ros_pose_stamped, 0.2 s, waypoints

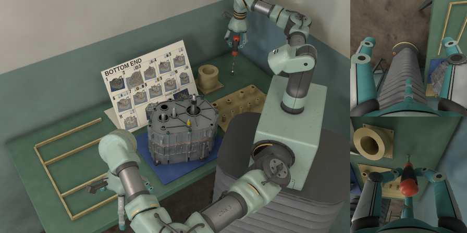R 334 -683 199, 0 0 -100, -83 -56 0, 28, tips 0 -22 146, 19 11 146, -19 11 146. L 409 367 313, 0 0 -100, 98 -19 0, 142, tips 0 82 146, 71 -41 147, -71 -41 147. Base. Camera 53 927 1295, 24 -67 -70, -94 -35 0
right_pose: {position: {x: 0.3337, y: -0.6825, z: 0.1993}, orientation: {x: 0.883, y: -0.470, z: 0.002, w: 0.000}}
right_gripper: {position: 0.0276}
right_thumb: {thumb_x: 0.0000, thumb_y: -0.0222, thumb_z: 0.1464}
right_index: {index_x: 0.0188, index_y: 0.0108, index_z: 0.1462}
right_middle: {middle_x: -0.0186, middle_y: 0.0110, middle_z: 0.1461}
left_pose: {position: {x: 0.4088, y: 0.3669, z: 0.3127}, orientation: {x: 0.772, y: 0.636, z: 0.000, w: 0.002}}
left_gripper: {position: 0.1421}
left_thumb: {thumb_x: 0.0000, thumb_y: 0.0817, thumb_z: 0.1464}
left_index: {index_x: 0.0706, index_y: -0.0409, index_z: 0.1468}
left_middle: {middle_x: -0.0714, middle_y: -0.0413, middle_z: 0.1468}
base: {forward: 0.0000, left: 0.0000, turn_left: 0.000}

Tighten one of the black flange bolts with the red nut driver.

right_pose: {position: {x: 0.3389, y: -0.6514, z: 0.2443}, orientation: {x: 0.912, y: -0.411, z: 0.001, w: 0.000}}
right_gripper: {position: 0.0129}
right_thumb: {thumb_x: 0.0000, thumb_y: -0.0150, thumb_z: 0.1439}
right_index: {index_x: 0.0088, index_y: 0.0048, index_z: 0.1422}
right_middle: {middle_x: -0.0086, middle_y: 0.0050, middle_z: 0.1421}
left_pose: {position: {x: 0.4089, y: 0.3672, z: 0.3126}, orientation: {x: 0.772, y: 0.636, z: 0.000, w: 0.003}}
left_thumb: {thumb_x: 0.0000, thumb_y: 0.0817, thumb_z: 0.1468}
left_index: {index_x: 0.0705, index_y: -0.0408, index_z: 0.1468}
left_middle: {middle_x: -0.0711, middle_y: -0.0408, middle_z: 0.1467}
base: {forward: 0.0000, left: -0.0001, turn_left: 0.000}
